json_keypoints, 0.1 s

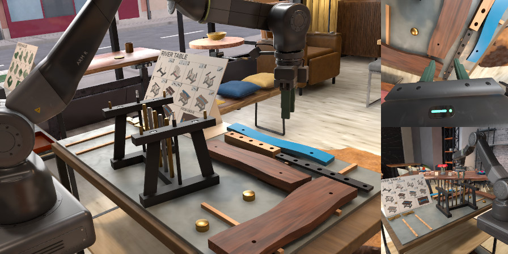R 675 -241 210, -1 0 -100, 89 46 0, 44. Base. Camera -71 -845 532, 55 76 -35, 79 -61 -8
{"arm": {"points": [675.9, -241.6, 330.5, 647.0, -255.7, 210.6, 703.6, -226.7, 210.4]}, "base": [0.0, 0.0, 0.000]}

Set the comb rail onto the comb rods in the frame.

{"arm": {"points": [706.9, -260.0, 305.9, 676.6, -270.1, 186.0, 737.0, -250.4, 185.9]}, "base": [0.0, 0.2, 0.000]}
